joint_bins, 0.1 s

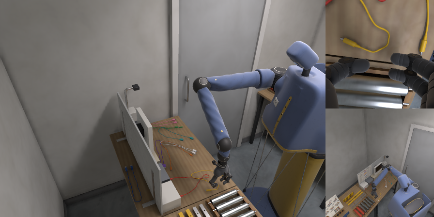R joints 93 -3 -118 104 -60 -4 -9, 549 201 57, -1 2 -100, -91 -41 0, 34, tips 0 -29 159, 15 28 160, -15 27 160. Torso joints 807. Base. Camera 956 1218 1389, -3 -83 -56, -100 6 -3

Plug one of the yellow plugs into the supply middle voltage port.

126 130 131 128 125 126 151 57 128 128 128 128 128 128 128 128 128 127 128 128 128
